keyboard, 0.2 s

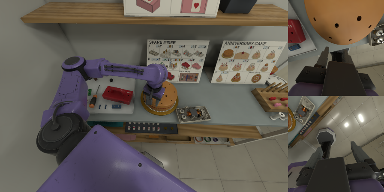R 424 250 13, 0 100 0, 86 0 -52, 94. L 49 500 310, 1 100 0, 88 -1 -48, 46. Base. Head 31 55. Camera 626, 0 82 57, 100 0 0

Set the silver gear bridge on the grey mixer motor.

L> a48 w8 e5
